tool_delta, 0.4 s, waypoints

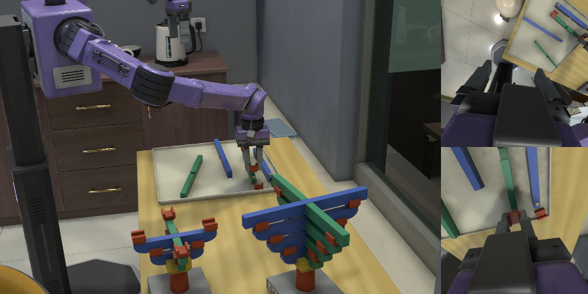R 69 702 1520, 0 100 0, 100 0 8, 26. L -152 370 1834, 0 100 0, 41 0 -91, 94. Base. Camera 772, -2 39 92, 100 4 0

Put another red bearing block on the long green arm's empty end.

R501501524500500500474 L500500500 B500500500
